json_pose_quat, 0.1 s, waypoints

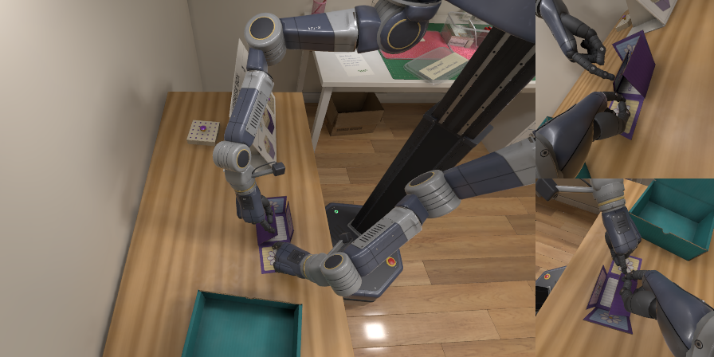R 454 -195 87, -54 -7 -84, 58 69 -43, 0, tips 32 78 94, 33 105 123, 5 41 64, -10 38 59, -22 38 55. L 488 -53 8, 0 -3 -100, -21 98 -3, 0, tips 33 -78 95, 29 -109 122, 5 -41 64, -10 -38 59, -22 -38 54. Base. Camera 724 73 788, -40 -41 -82, -76 65 5
{"right": {"position": [0.454, -0.195, 0.087], "rotation": [0.246, -0.365, -0.887, 0.142], "gripper": 0.000, "thumb": [0.032, 0.078, 0.094], "index": [0.033, 0.105, 0.123], "middle": [0.005, 0.041, 0.064], "ring": [-0.010, 0.038, 0.059], "little": [-0.022, 0.038, 0.055]}, "left": {"position": [0.488, -0.053, 0.008], "rotation": [0.000, 0.105, -0.994, 0.013], "gripper": 0.000, "thumb": [0.033, -0.078, 0.095], "index": [0.029, -0.109, 0.122], "middle": [0.005, -0.041, 0.064], "ring": [-0.010, -0.038, 0.059], "little": [-0.022, -0.038, 0.054]}, "base": [0.000, 0.000, 0.000]}

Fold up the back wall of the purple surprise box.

{"right": {"position": [0.448, -0.198, 0.072], "rotation": [0.249, -0.334, -0.900, 0.132], "thumb": [0.033, 0.078, 0.095], "index": [0.033, 0.106, 0.123], "ring": [-0.010, 0.037, 0.060], "little": [-0.021, 0.037, 0.055]}, "left": {"position": [0.487, -0.052, 0.002], "rotation": [0.000, 0.106, -0.994, 0.000], "index": [0.027, -0.104, 0.123], "middle": [0.006, -0.040, 0.065], "ring": [-0.009, -0.037, 0.060]}}
